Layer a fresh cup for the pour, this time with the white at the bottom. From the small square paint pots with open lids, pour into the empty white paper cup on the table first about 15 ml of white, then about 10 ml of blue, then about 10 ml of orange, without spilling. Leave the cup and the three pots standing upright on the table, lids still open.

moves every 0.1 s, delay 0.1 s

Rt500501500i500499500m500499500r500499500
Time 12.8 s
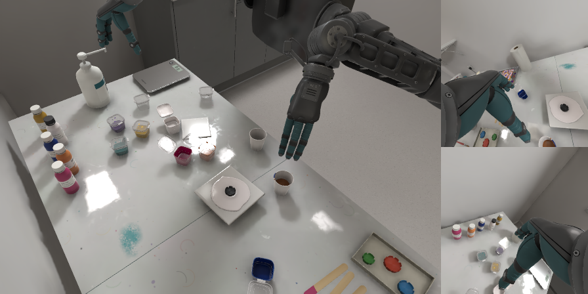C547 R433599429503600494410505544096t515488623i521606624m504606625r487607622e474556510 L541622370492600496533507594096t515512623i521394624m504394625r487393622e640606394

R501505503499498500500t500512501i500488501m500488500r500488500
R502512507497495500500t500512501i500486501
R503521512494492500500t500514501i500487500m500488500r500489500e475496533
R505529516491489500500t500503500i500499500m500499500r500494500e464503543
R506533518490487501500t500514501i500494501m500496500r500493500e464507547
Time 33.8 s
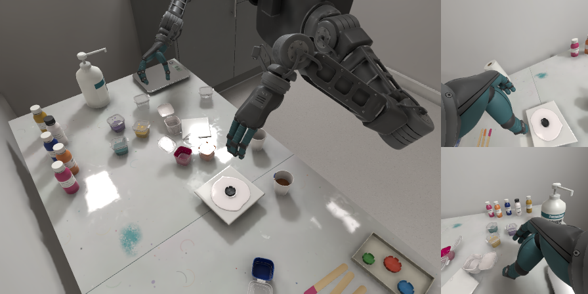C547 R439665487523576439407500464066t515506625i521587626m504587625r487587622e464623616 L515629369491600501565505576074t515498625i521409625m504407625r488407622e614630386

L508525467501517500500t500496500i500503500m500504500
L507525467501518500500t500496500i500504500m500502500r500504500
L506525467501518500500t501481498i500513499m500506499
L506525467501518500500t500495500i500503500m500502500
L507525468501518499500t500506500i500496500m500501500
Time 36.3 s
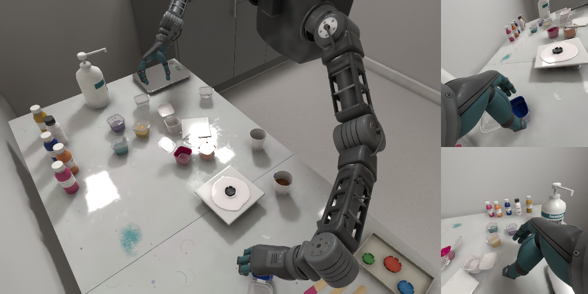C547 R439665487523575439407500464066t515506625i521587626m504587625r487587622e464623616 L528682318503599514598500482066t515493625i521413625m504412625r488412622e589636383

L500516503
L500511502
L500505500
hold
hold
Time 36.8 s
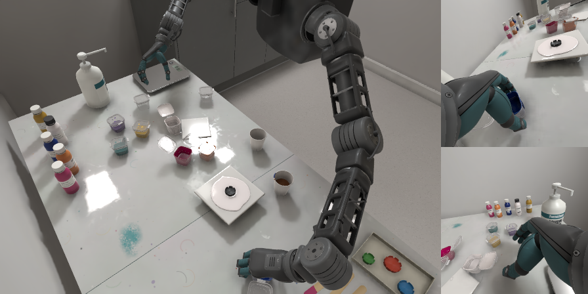C547 R439665487523575439407500464066t515506625i521587626m504587625r487587622e464623616 L528688318503599514598500482066t515493625i521413625m504412625r488412622e589638384

hold
Lt500497500i500505500m500505500r500505500
hold
Lt500497500i500505500m500505500r500505500
Lt500497500i500505500m500505500r500505500
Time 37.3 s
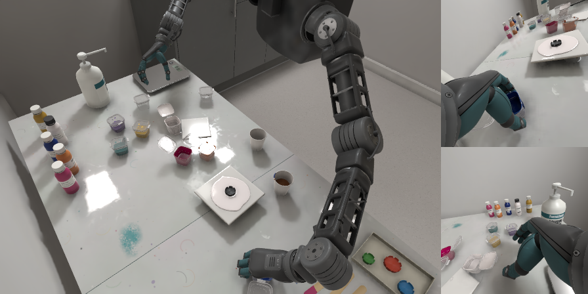C547 R439665487523575439407500464066t515506625i521587626m504587625r487587622e464623616 L528687318503599514598500482058t515491625i521418625m504417625r488417622e589638384

Lt500497500i500505500m500505500r500505500
Lt500497500i500505500m500505500r500505500
Lt500496500i500505500m500505500r500505500
Li500505500m500505500r500505500
Lt500496500i500505500m500505500r500505500
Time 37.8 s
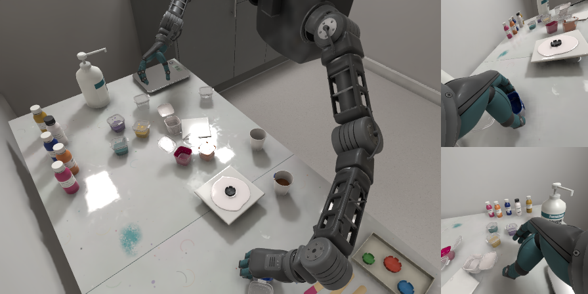C547 R439665487523575439407500464066t515506625i521587626m504587625r487587622e464623616 L528687318503599514598500482047t515486625i521426625m504424625r488425622e589638384

Lt500501500i500505500m500499500r500505500
Lt500498500i500501500m500501500r500505500
Lt500492499i500502499
Lt500489498m500503499r500501500
Li500504499r500501500
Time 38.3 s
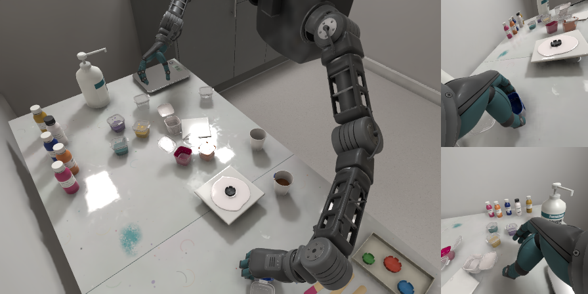C547 R439665487523575439407500464066t515506625i521587626m504587625r487587622e464623616 L528687318503599514598500482044t516486625i521427625m504426625r487429622e589638384

Lt499491499m500503499r500502499
hold
hold
L500493501500501500500r500501500
L500483502500502500500
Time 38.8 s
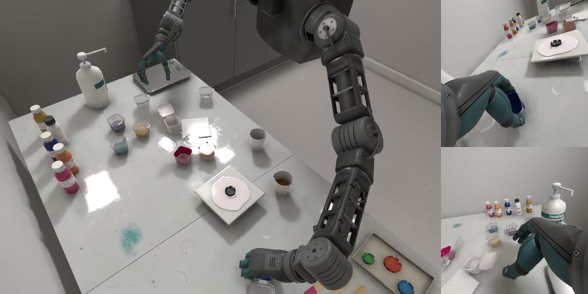C547 R439665487523576439407500464066t515506625i521587626m504587625r487587622e464623616 L528687319503599514598500481044t516486624i521428625m504426625r487429622e589637383

L500471505500504500500
L500463510500508500500
L500461517500512501500
L499464525500515501500
L500476534500517501500
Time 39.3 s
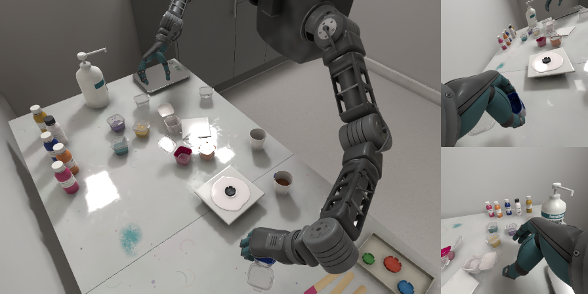C547 R439665487523575439407500464066t515506625i521587626m504587625r487587622e464623616 L528668326504599512593500464044t516485624i521428625m504426625r487428622e594634382

L500487541500517501500e521502504
L500495545500518501500
L500498546500518501500
L499498547500518502500r501502499
L499498547500518502500
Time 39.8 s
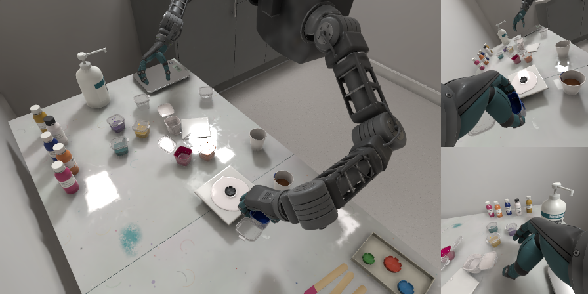C547 R439665487524575439407500464066t515506625i521587626m504587625r487587622e464623616 L527664350506599509576501436044t516485624i521428625m504426625r487429622e604637386

L500499547499518502500e516499504
L500499547499517502500e517493502
L500498546500517502500e511497502
L499498546500518502500e505503503
L498498547500518502500e505496500
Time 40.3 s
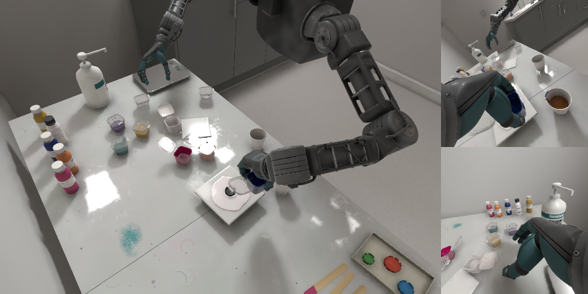C547 R439665487524575439407500464066t515506625i521587626m504587625r487587622e464623616 L526664375505600504551501414044t516486624i521428625m504426625r488429621e611636388

L499499547500518502500e504489497
L500498546500518501500e502494498
L500498546500517502500
L499498546499517502500
L499499546499518502500
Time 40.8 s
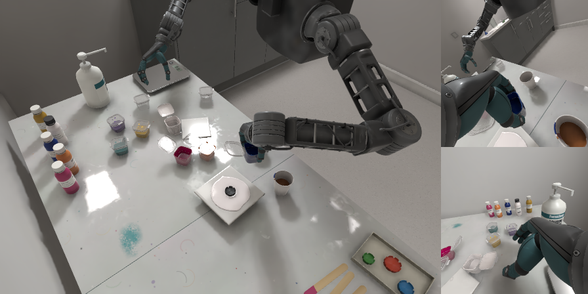C547 R439665487523576439407500464066t515506625i521587626m504587625r487587622e464623616 L526663400503600501519500402044t516486624i521428625m504426625r488429621e611635387

L500499543500517503500
L500500539501516505500
L501503533501515507500
L501505527502514510500
L502506523502513512500
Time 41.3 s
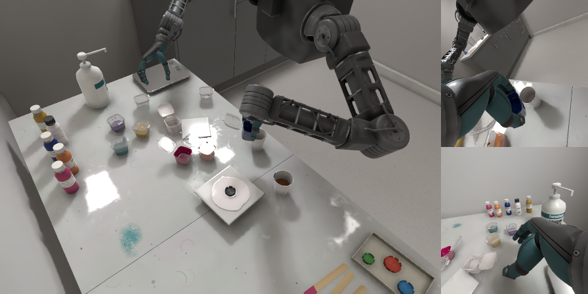C547 R439665487523576439407500464066t515506625i521587626m504587625r487587622e464623616 L525664420492600501489501401044t516486624i521428625m504426625r488429621e607640388

L502506522502512512500
L502507521503512512500
L501506520503511512500
L501505516502509510500
L501504511502507507500
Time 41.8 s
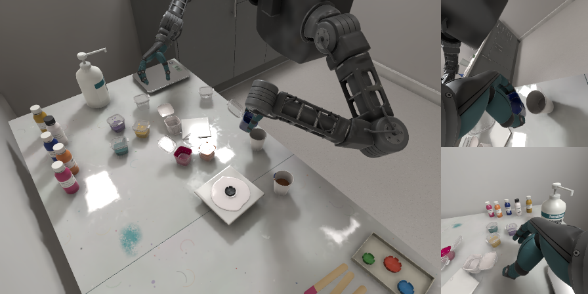C547 R439665487523575439407500464066t515506625i521587626m504587625r487587622e464623616 L525667432472596509468499405044t516486624i521428625m504426625r488429621e611645393

L500502506501504504500
hold
hold
hold
hold
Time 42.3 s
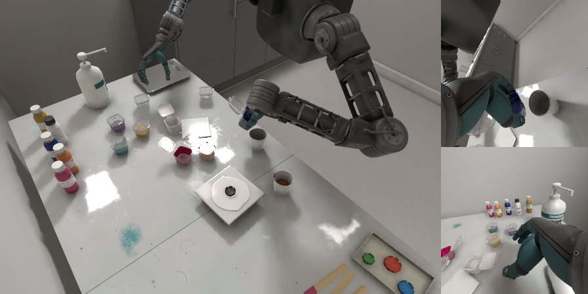C547 R439665487523575439407500464066t515506625i521587626m504587625r487587622e464623616 L525668433469594511465499406044t516486624i521428625m504426625r488429621e611646393

hold
hold
Lt498492500r500501500
hold
hold
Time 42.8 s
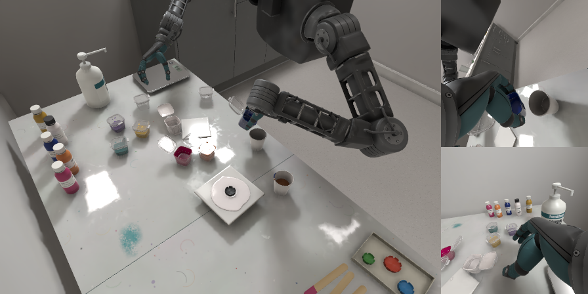C547 R439665487523575439407500464066t515506625i521587626m504587625r487587622e464623616 L525668433469594511465499406044t515486625i521428625m504426625r488428622e611646393

hold
hold
hold
hold
Lt500491499
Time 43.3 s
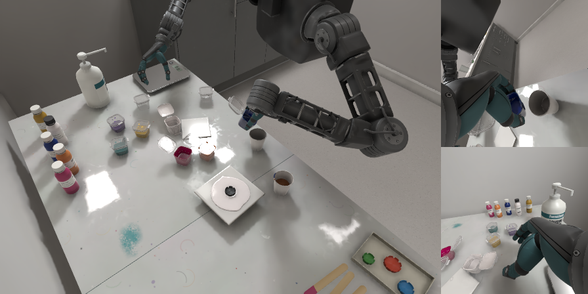C547 R439665487523575439407500464066t515506625i521587626m504587625r487587622e464623616 L525668433469595511465499406044t515486625i521428625m504426625r488428622e611646393

hold
hold
L502500498501500502500
L505500496502500505500
L507500495503500508500
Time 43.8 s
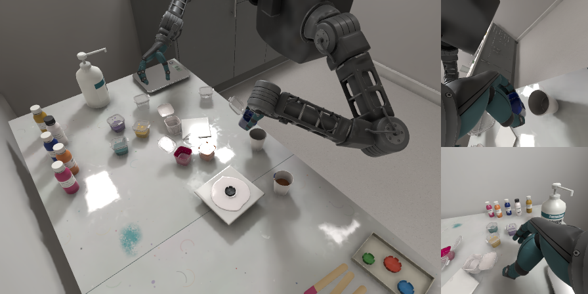C547 R439665487523575439407500464066t515506625i521587626m504587625r487587622e464623616 L525668432466593512465499406044t515486625i521428625m504426625r488428622e614646395

L508501495504500511500
L507502496504500513500e528511524
L505504497504500514500e525513527
L503504498505500514500
L502505498505500514500
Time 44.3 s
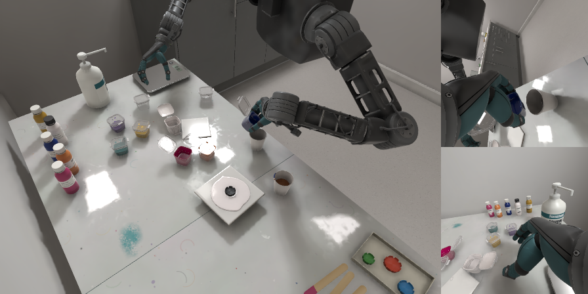C547 R439665487524575439407500464066t515506625i521587626m504587625r487587622e464623616 L528669431445581519465498406044t515486625i521428625m504426625r488428622e627652408

L503505499504499513500
L503505499504499512500
L502504499504500511500t501491499m500503500r500502499
L501503499503500509500
L501503499502500507500
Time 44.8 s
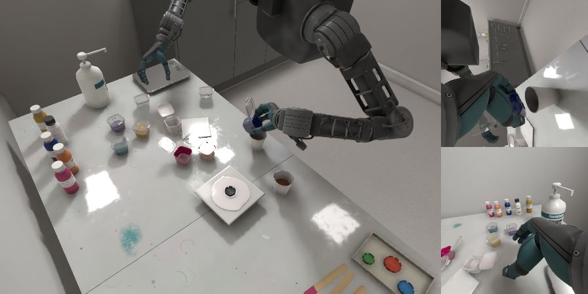C547 R439665487523575439407500464066t515506625i521587626m504587625r487587622e464623616 L528671431428565524466498406044t516485625i521428625m504426625r487429621e633659423

L501502499502500506500
L501502500503500506500
L502502500503500506500
L502502500502500506500
L501502499502500506500
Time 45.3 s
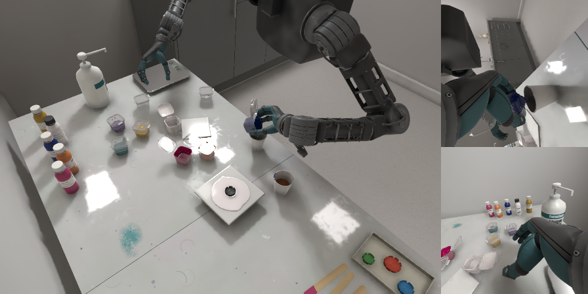C547 R439665487523575439407500464066t515506625i521587626m504587625r487587622e464623616 L529671430421555527466498406044t516485625i521428625m504426626r487429621e635661430

L501502499502500506500
L501502499502500506500t499492499r500501500
L501502500502500506500
L501501500502500507500
L501501499502500506500
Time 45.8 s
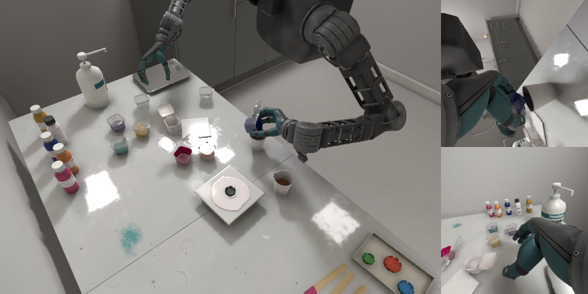C547 R439665487523575439407500464066t515506625i521587626m504587625r487587622e464623616 L529672430415544529466497406044t516486625i521428625m504426626r487429621e636663436

L501501499502500504500
L500501500501500502500
hold
L500500500
Lt498491499r501501500
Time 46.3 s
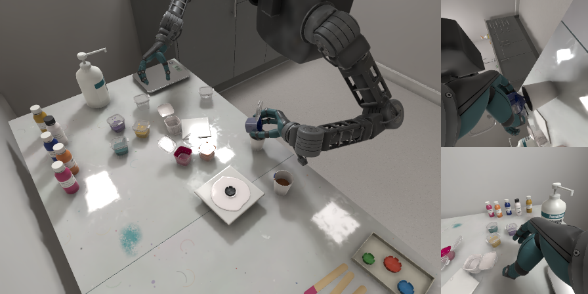C547 R439665487523575439407500464066t515506625i521587626m504587625r487587622e464623616 L529672430413540530466497406044t516486625i521428625m504426626r487429621e636664438

hold
hold
hold
hold
hold
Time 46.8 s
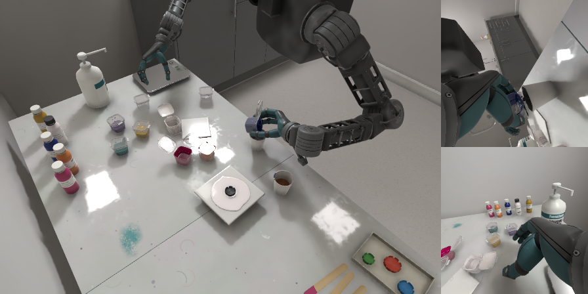C547 R439665487523575439407500464066t515506625i521587626m504587625r487587622e464623616 L529672430413540530466497406044t515486625i521428625m504426626r488428622e636664438

hold
hold
hold
hold
hold
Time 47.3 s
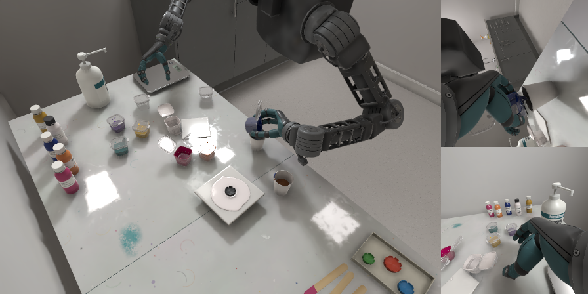C547 R439665487523575439407500464066t515506625i521587626m504587625r487587622e464623616 L529672430413540530466497406044t515486625i521428625m504426626r488428622e636664438

L499499500499500497500
L498497501497500493500
L498496501496500488500
L497495501495500485500t500491499i499504500
L497494501494500483500
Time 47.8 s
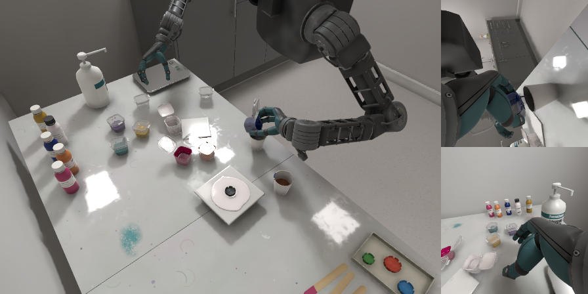C547 R439665487523575439407500464066t515506625i521587626m504587625r487587622e464623616 L529671430421555527466498406044t515485625i521428625m504426626r488428622e635661430

L497494501494500483500
L497494501494500483500
L496494501494501483500
L497494502494501483500
L497494501494500484500
